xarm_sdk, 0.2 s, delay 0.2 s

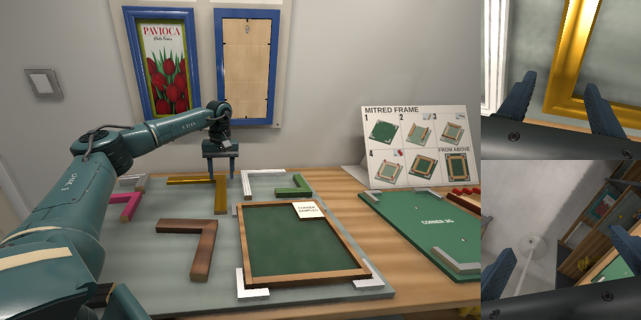R 323 -356 337, 0 0 -100, 0 100 0, 110. L 511 448 63, 0 0 -100, -67 74 0, 56. Base. Head 37 24. Camera 103 56 366, 73 56 -40, 61 -79 0
right.set_servo_cartesian([323.1, -355.6, 336.6, -180.0, 0.0, -179.9])
right.set_gripper_position(850)
left.set_servo_cartesian([511.2, 448.4, 62.6, 179.9, 0.1, -137.8])
left.set_gripper_position(430)
base.move(0.0, 0.0, 0.0)
head.move(37.5, 23.8)

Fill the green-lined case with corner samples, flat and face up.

right.set_servo_cartesian([323.1, -355.4, 336.7, -180.0, 0.0, -179.9])
left.set_servo_cartesian([508.9, 451.4, 39.4, 180.4, 0.0, -137.7])
left.set_gripper_position(345)
base.move(-0.1, 0.1, 0.0)
head.move(37.4, 23.8)
